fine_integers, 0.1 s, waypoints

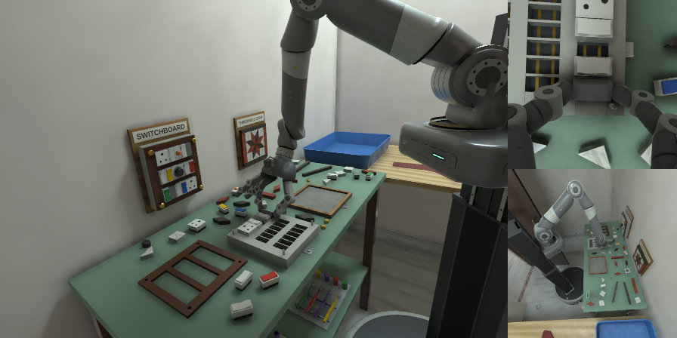R 509 -176 878, 34 35 -87, 77 -63 5, 42, tips 0 -33 176, 30 125 157, 0 32 178, -30 124 157. Base. Camera 532 602 1291, 2 -94 -33, -100 0 -8
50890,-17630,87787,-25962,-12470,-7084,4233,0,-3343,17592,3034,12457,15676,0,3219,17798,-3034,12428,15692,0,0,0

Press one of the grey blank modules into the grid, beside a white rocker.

50889,-17830,87987,-26018,-12506,-6994,2544,0,-2456,17336,3034,11866,16208,0,1539,17346,-3034,11907,16161,2,-1,0
